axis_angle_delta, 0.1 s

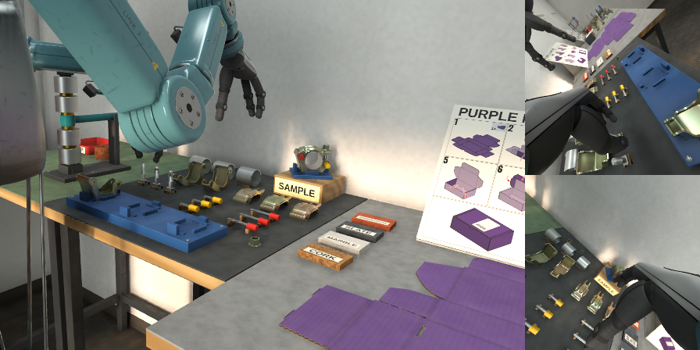R 522 -180 223, 0 0 -100, 100 0 0, 96, tips 15 -12 123, 21 106 124, 4 106 125. L 475 42 103, 6 9 -99, -21 98 7, 20, tips 15 -20 124, 15 -68 126, 6 -43 74. Base. Camera -207 -750 335, 80 55 -25, 58 -82 6

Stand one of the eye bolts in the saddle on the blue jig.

right position: 0.0 0.0 0.0
left position: 3.3 -0.7 -0.2; rotation: -0.16 0.04 0.99 21.0; gripper: 1.7; thumb: 0.0 -0.3 0.0; index: 0.1 0.6 -0.2; middle: 0.0 0.0 -0.1
